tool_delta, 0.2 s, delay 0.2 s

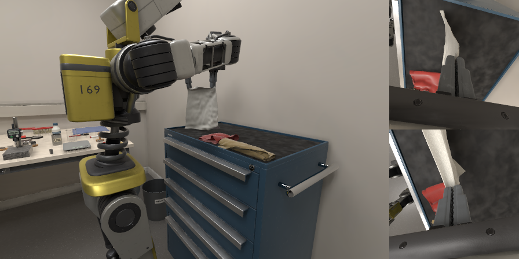R 90 -33 946, -1 99 17, 82 -8 57, 2. L -32 -33 1119, 15 99 -7, 80 -8 59, 2. Base. Camera 614, 0 20 98, 100 0 0

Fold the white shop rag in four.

R507512458498499500501 L494511459498500499502 B500500500
